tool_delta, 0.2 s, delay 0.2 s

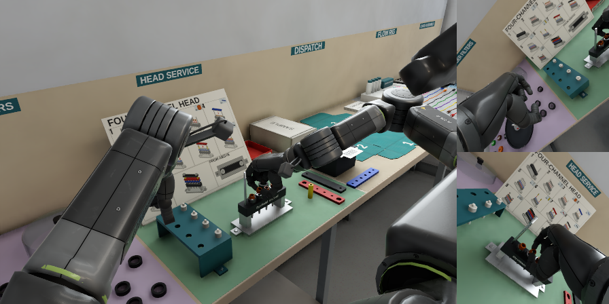R 60 457 722, -20 97 16, -74 -26 62, 3, tips 18 34 106, 18 57 108, 7 45 63, -10 43 56, -22 42 51. L -131 339 472, 0 100 0, 50 0 -86, 12, tips 18 -28 107, 17 -66 108, 7 -43 74, -10 -40 66, -22 -39 59. Base. Camera 1390, -2 43 90, 100 4 0

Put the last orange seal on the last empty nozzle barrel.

R500499503499500500497t500503499i501494497m500500500r500500500l501500500 L500500500500500500499t500500500i500500500m500500500r500500499l500500500 B500500500
